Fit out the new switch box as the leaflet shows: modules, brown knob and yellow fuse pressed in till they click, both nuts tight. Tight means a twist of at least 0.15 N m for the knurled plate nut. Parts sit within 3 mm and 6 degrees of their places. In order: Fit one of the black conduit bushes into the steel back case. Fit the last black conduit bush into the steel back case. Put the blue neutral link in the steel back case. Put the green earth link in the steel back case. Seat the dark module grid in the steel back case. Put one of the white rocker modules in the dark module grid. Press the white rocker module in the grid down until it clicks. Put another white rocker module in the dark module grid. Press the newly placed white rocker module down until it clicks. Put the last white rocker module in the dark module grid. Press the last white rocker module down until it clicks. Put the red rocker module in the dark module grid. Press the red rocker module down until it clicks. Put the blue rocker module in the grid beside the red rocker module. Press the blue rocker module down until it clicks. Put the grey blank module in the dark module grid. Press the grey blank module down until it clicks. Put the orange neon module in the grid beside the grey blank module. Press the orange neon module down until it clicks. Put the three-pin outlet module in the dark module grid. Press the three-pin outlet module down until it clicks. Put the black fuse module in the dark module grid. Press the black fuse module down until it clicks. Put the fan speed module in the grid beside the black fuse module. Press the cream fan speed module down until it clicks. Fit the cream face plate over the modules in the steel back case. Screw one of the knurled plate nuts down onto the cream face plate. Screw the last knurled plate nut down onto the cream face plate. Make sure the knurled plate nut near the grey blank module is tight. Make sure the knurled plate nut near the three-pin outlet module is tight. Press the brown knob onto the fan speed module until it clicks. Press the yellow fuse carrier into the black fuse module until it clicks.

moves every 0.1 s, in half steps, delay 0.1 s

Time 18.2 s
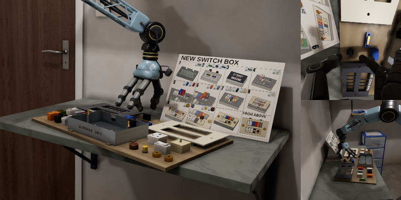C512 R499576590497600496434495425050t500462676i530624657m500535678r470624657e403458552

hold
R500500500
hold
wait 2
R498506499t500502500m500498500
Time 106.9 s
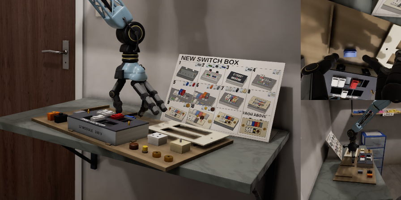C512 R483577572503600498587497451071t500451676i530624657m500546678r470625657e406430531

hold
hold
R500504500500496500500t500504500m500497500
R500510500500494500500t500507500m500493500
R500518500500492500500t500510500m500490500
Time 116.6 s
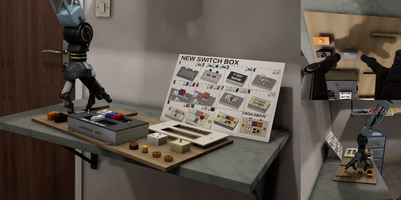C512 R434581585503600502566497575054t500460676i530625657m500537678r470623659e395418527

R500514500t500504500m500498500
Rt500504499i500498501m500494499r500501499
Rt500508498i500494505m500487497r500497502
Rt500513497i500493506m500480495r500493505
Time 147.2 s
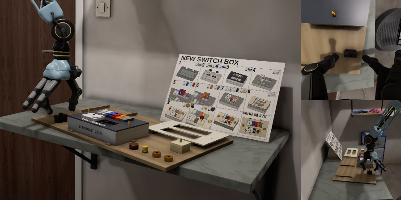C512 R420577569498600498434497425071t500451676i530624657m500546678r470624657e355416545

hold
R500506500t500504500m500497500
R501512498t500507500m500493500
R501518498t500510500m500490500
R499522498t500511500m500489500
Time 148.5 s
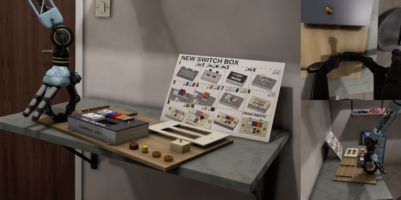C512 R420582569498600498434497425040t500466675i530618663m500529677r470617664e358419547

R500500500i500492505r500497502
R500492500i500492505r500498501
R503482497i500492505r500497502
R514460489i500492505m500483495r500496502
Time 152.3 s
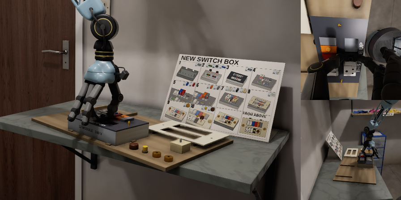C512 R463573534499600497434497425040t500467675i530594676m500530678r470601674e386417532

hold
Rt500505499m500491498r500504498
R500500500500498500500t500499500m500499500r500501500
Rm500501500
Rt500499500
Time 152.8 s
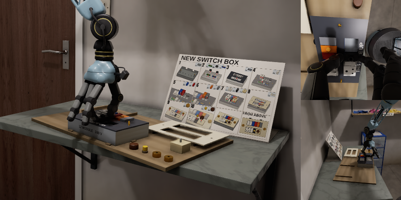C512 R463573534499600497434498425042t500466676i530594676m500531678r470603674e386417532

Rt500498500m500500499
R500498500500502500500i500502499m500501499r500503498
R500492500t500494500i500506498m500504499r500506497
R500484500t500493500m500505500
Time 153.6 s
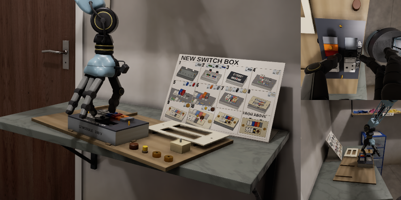C512 R463567534500600497434498425053t500460675i530606671m500536678r470610669e384414531

R466500461504498499500i500513490m500500501r500506495
R470504466i500510492r500505496
R481512480
R492520491r500505496
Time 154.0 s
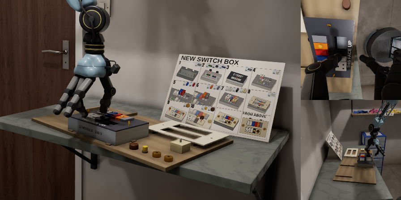C512 R456567527500600500434500425052t500461675i530622659m500537678r470617664e382409525

R501520498r500505496
R500518500t500500501i500501499r500505495
R500516500
Rr500504496
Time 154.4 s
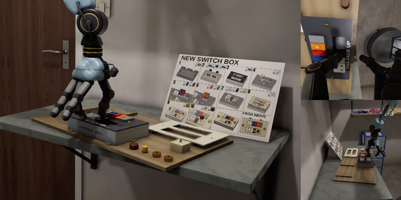C512 R456569526501600501434501425051t500462675i530624657m500536678r470621660e384409525

Rt500498502r500503497
Rr500503497
Rt500496502m500501500
R501506498t500491502m500505500r500503497
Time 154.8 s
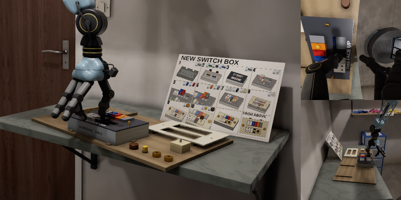C512 R456569526502600501434502424050t500463675i530625657m500536678r470619662e384409524

R505498497t500486502m500508500r500503497
R523484494t500483501m500509499r500503497
R543470488m500506500r500503497
R571468477t500497499m500503500
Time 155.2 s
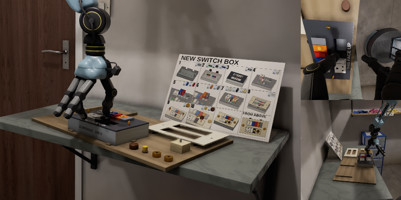C512 R459567525500600500434500425071t500450677i530625657m500544678r470617664e384409525

R594476469t500503499r500505496
R608488465
R613492464499500502500
R613496462r500505496
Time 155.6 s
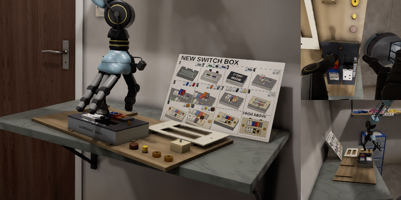C512 R479563519499600499434499425072t500451676i530625657m500546678r470619662e392413523

R615500463r500505496
R613508464498500499500
R610516466
R603532468r500502498
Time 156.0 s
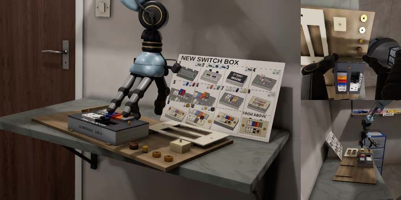C512 R505564511498600497434496425072t500451676i530625657m500546678r470623659e413428521

R594546469
R578550475
R561546483501500498500
R536534490
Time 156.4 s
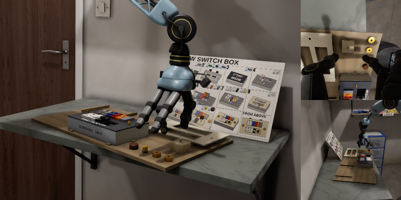C512 R521572506497600497434496425072t500451676i530625657m500546678r470623659e424439518

R518522495
R505512497
R501508498
hold
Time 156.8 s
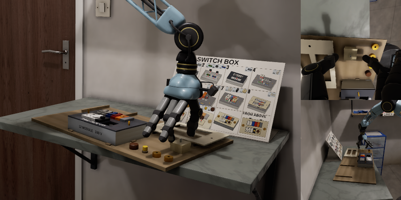C512 R525577504498600497434497425072t500451676i530625657m500546678r470623659e429445517

R499500502
hold
hold
hold
R498504499499502502500t500504500m500496500r500502498
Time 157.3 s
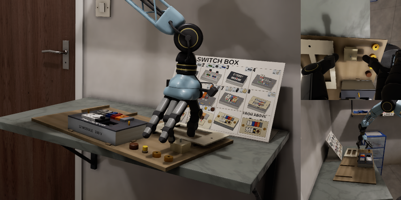C512 R525577505498600497434497425072t500451676i530625657m500546678r470623659e429445517

R498510501t500507500m500493500
R499518502t500510500m500490500
R499522502t500511500m500489500
R498520499t500512500m500488500
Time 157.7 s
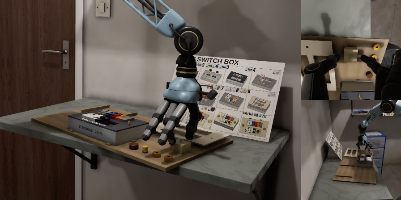C512 R525580505497600497434496425057t500458676i530625657m500538678r470622659e430447518

R498516499t500508500m500498500
R500508500t500504499i500499501m500494498r500502498
Rt500506498i500494505m500488496r500499501
Rt500510497i500493506m500481494r500495504
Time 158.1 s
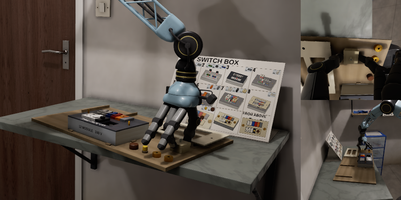C512 R525582505497600497434496425042t500466676i530624657m500531678r470622660e431448518

Ri500492506m500482495r500492506
Rt500510498i500492506r500491507
Ri500492506r500492506
R500498500i500492505r500492505
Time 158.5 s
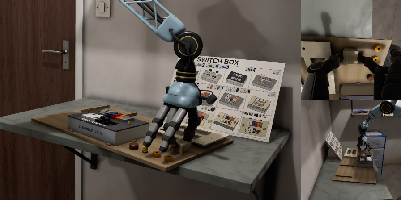C512 R525582505497600497434496425040t500466675i530614665m500529677r470613666e431448518

R498490501i500492505r500496503
R495478503t500511497i500492505r500496502
R483458508i500492505m500484496r500496502
R464442515i500492505r500498501
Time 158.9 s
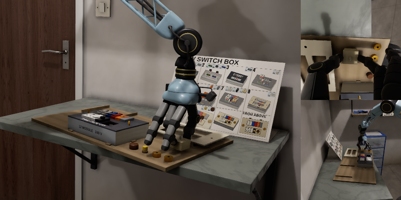C512 R524579505498600497434496425040t500466676i530605671m500529677r470606671e430447518

R441430524i500493504r500496502
R421432533r500495502
R405450541
R395470546r500496502
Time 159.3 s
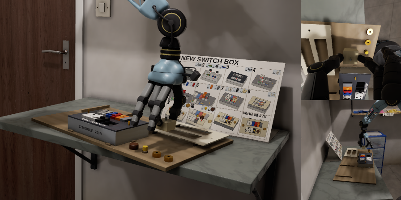C512 R511566511498600498434497425040t500467675i530597676m500529678r470600674e418433520

R388486548r500495502
R386496548
R388504547
R395508546
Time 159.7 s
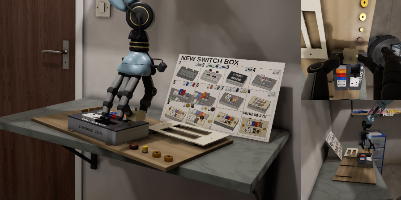C512 R487564521498600498434497425040t500467675i530597676m500529678r470595676e402421525

R412512539499498502500
R434514527
R464514515
R483514508
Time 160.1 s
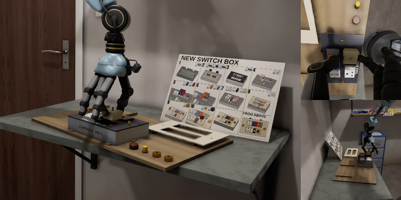C512 R471566528498600497434497425040t500467675i530597676m500529678r470595676e390415529

R495512503
hold
R500502500
hold
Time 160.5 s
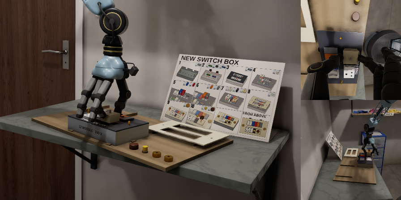C512 R469568528498600497434496425040t500467675i530597676m500529678r470595676e390416530

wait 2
R500500500
R500504500502500499500
R500508500
R500508500
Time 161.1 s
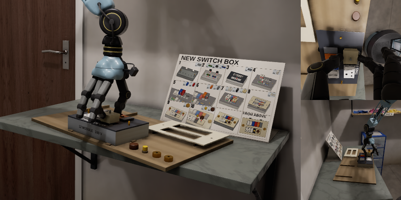C512 R469569528498600498434497425040t500467675i530597676m500529678r470595676e390416529

R499510502
R500510500
R501510498500502500500
R500512500
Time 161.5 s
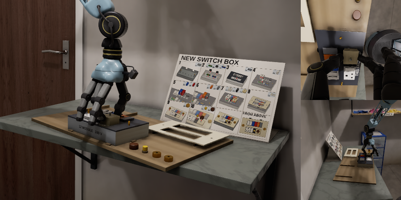C512 R469571528498600498434497425040t500467675i530597676m500530678r470595676e391417529

R500510500
R500508500
hold
R500502500
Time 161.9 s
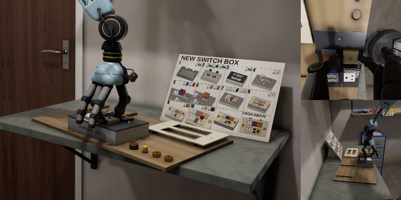C512 R469573528498600498434497425040t500467675i530597676m500530678r470595676e392418530

hold
hold
R500502500500498500500t500505499m500491498
Rt500500501m500499500
Rt500499500m500501500
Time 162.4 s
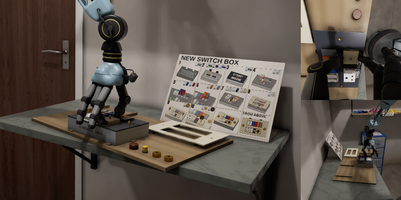C512 R469573528498600499434498425040t500467675i530597676m500530678r470595676e392418530

Rt500499500
Rt500498500
R500500500t500497500m500500499
R500496500499502502500t500494500m500503499
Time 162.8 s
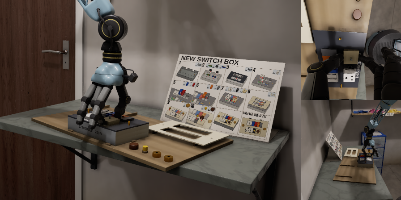C512 R469573528498600499434498425042t500467675i530597676m500532678r470595676e392418530

R499490502t500494500
R499480502500500500500t500494500e495488490
R499476498t500495500
R487482482501500498500t500499501i500510494m500501501r500511494
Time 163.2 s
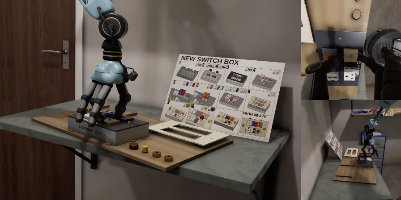C512 R469571529498600499434498425050t500462675i530597676m500535677r470595676e392417529

R472492469502500499500i500516490r500517491
R466500461502500499500i500520487r500517490
R471502464501500496500i500516489r500515490
R481506480i500512491r500513491
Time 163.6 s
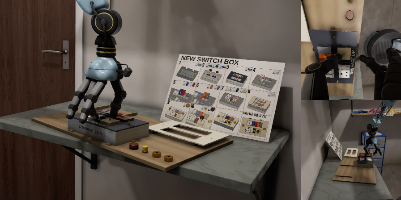C512 R465569523499600500434500425052t500461676i530611667m500536678r470609668e390412524

R490508493
R497512497499500502500t500503500r500505496
R498514499t500504500
Rt500505500r500501499
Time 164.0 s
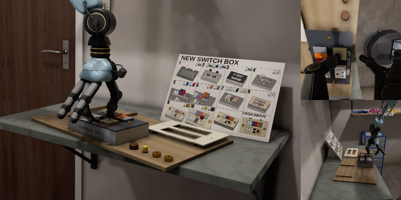C512 R463569521501600501434502425054t500458676i530623659m500536678r470623659e389410522

Rr500503497
Rt500505500r500504496
Rt500505500
R497512497t500506500
R497516497r500505496
R497520497
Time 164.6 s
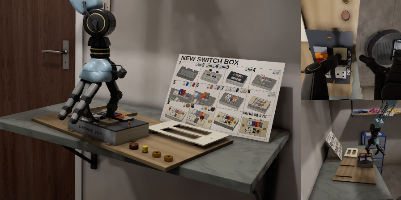C512 R463569521502600502434503425053t500460676i530623658m500536678r470621661e389409521

Rt500506500r500503497
R495518496r500499500
Rr500499501
hold
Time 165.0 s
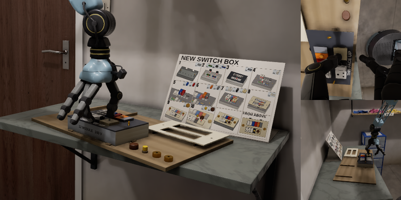C512 R463570521502600502434503425052t500461675i530623658m500536678r470623658e390409521

R495516496
R495502496t500506501
R495486496
R497472497
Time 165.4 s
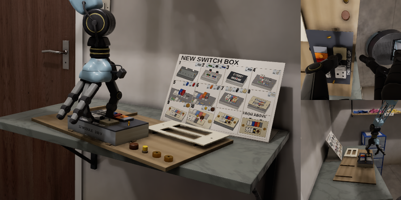C512 R463569521502600502434503425051t500462676i530623658m500536678r470624658e389409521

R501464498
R501474502t500498500i500501499r500500499
Rt500496500m500501500r500501499
Ri500501499
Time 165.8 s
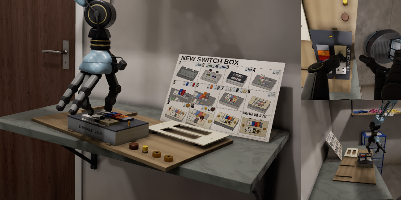C512 R462563520500600501434501425048t500465676i530623658m500536678r470623659e385407521

Ri500501499
Rt500498500
Rt500486502m500512502r500499501
Rt500460500i500498501m500537500r500497501
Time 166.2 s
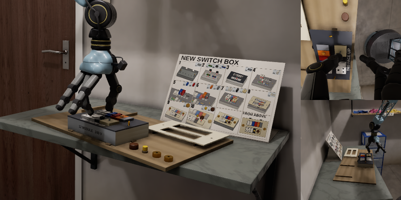C512 R462563521500600500434500425052t500462677i530624657m500537678r470625657e385407521

Rt500435489i500496502m500561491r500495502
Rt500434480i500495502m500561485r500496502
Rt500452478m500540485
Rm500525486r500499500
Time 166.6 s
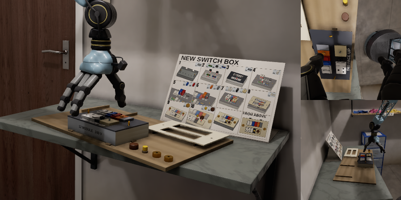C512 R462563521500600500434500425153t500398668i530619660m500601671r470619660e385407521

hold
Ri500501499m500508495
Rt500495496
hold
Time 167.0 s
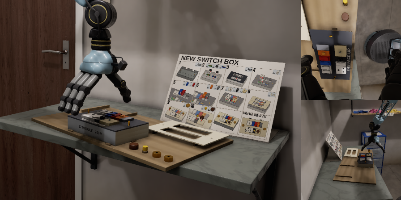C512 R462563521500600500434500425153t500383657i530617661m500618661r470617661e385407521

Rt500500501i500498501m500497501r500498501
R510496503t500505504i500494503m500493503r500494503
R525494507t500508508i500491506m500491506r500491506
R552494515t500511509i500489508m500491507r500489508
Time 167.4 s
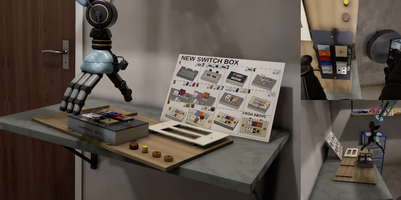C512 R464563521500600500434500425153t500383658i530613663m500612663r470614663e386407521

R578498525t500512510i500490508m500490508r500489508
R601504532t500507505i500494504m500494504r500494504
R615512536t500506504i500496503m500495503r500496503
R618520537500500500500t500504502i500497502m500497502r500497502
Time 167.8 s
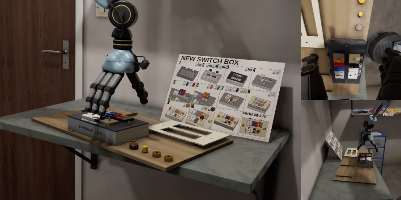C512 R481563527500600500434500425153t500394667i530603671m500603670r470603670e393415525

R618526539t500502501i500499501m500499501r500499501
R618530539t500502501i500498500m500499500r500499500
R618532539501500498500t500505503i500497501m500497501r500497501
R617534536t500500501i500501500m500500501r500501500
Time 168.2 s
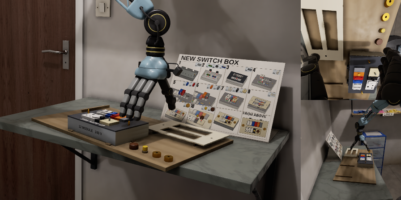C512 R506568535499600499434498425153t500397669i530600672m500601671r470601672e408432530

R610536536t500499500i500500501m500499501r500499501
R595536530i500502499m500501499r500501499
R578534525
R550526515i500501499r500501499
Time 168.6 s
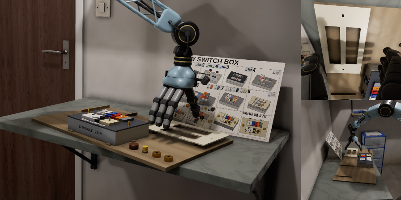C512 R527576542498600498434497425153t500397670i530601672m500600672r470600672e424453531

R527518508502500499500m500501500
R512510503
R504506501
R500504500
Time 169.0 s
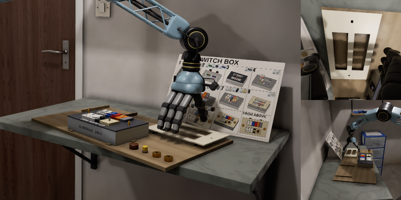C512 R533579544498600499434498425153t500397669i530601671m500602671r470601671e429462529

hold
hold
R498506499t500505503i500496503m500496503r500499502
R498512499t500506503i500495503m500494503r500497502
R498520499t500506503i500495503m500494503r500495503
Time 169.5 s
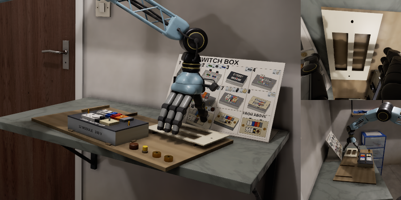C512 R533580543499600499434499425153t500397670i530601672m500601672r470601671e429462529

R498526499t500504502i500494503m500494503r500494503
R498524499t500501501i500495503m500497502r500496503
R500516500i500496503m500497502r500496503
R502506501t500502501i500496502m500497502r500496502
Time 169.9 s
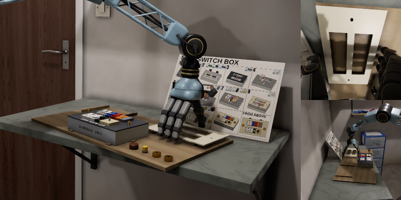C512 R532585543499600499434499425153t500403673i530594676m500594676r470596675e430464529

Rt500504502i500494501m500496502r500494502
Rt500504503i500494501m500496502r500494502
Rt500503502i500496500m500496501
Rt500505501i500495500m500495500r500495500
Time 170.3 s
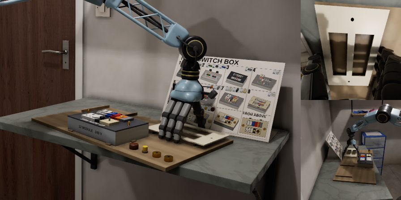C512 R533586543499600499434499425153t500405674i530587678m500590678r470590678e430465529

Rt500506501i500495500m500496500r500495500
Rt500499500i500501500m500496500r500496500
R500500500499498498500t500500501i500499501m500501500r500499500
Rt500509503i500495501m500498500r500498501
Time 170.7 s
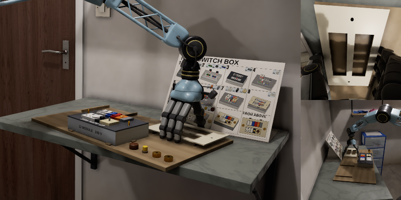C512 R533586543499600499434499425153t500407675i530585678m500585678r470585678e430465529

R498498499500498500500t500517506i500492502m500496502r500495502
Rt500519506i500490503m500492503r500492503
Rm500491503r500491503
Ri500489503
